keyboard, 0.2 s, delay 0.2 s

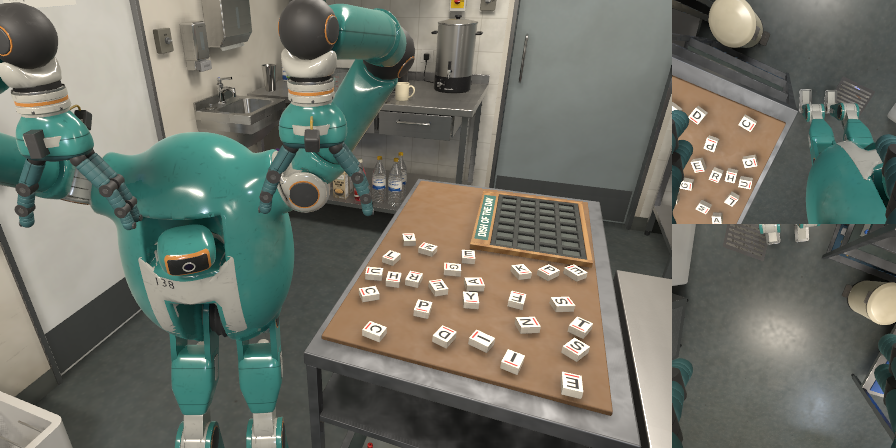R -364 292 590, 0 100 0, 100 0 -2, 126, tips 0 -75 146, 12 74 147, -12 74 147. L -35 295 623, 0 100 0, -100 0 2, 126, tips 0 75 145, 12 -74 147, -12 -74 147. Base. Camera 679, -1 47 88, 100 2 0

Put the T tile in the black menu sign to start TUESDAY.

L> d20 f1 s15 k1 q6 j2
